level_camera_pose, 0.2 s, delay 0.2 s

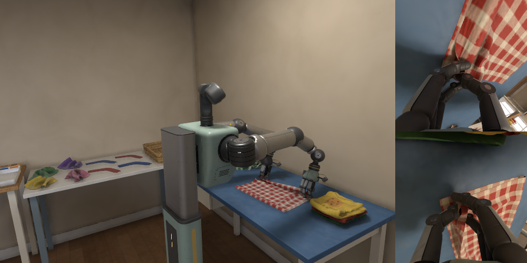R 594 689 1380, -31 93 -20, -80 -37 -47, 0, tips 0 -2 144, 23 -10 141, 0 14 150, -23 -4 143. L 413 690 1672, -31 93 -19, -56 -35 -75, 0, tips 0 -3 141, 23 8 141, 0 -14 149, -23 7 141. Base. Camera 1559, -1 21 98, 100 5 0
R648672595469593480420463453000t500500500i500500500m500500500r500500500 L603672668469593481444465425000t500500500i500500500m500500500r500500500 B500500500

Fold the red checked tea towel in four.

R649672595469593481420464452000t500519488i500499500m500476490r500496497 L603673669469593481443466425000t500486491i500499500m500522490r500499500
